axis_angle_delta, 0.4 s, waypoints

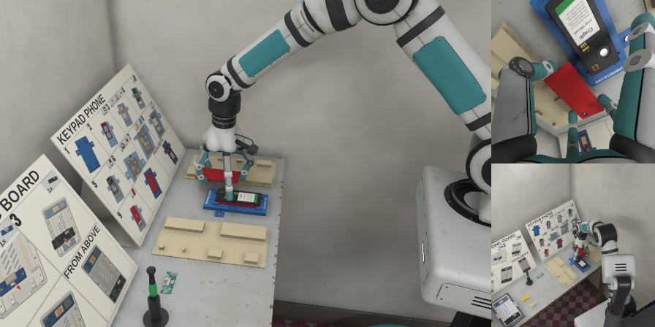R 631 -125 807, 0 0 -100, 98 18 0, 90, tips 0 -51 147, 106 -34 135, 31 42 147, -33 44 147, -106 -34 135. Camera 332 740 1439, 22 -81 -55, -95 -29 5

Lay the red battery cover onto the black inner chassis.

position: -6.6 4.5 0.6; rotation: 0.28 0.26 -0.92 0.4; gripper: 7.5; thumb: 0.0 0.1 0.0; index: 0.0 0.0 0.0; middle: -0.3 -0.2 0.0; ring: 0.3 -0.1 0.0; little: -0.3 -0.1 -0.3
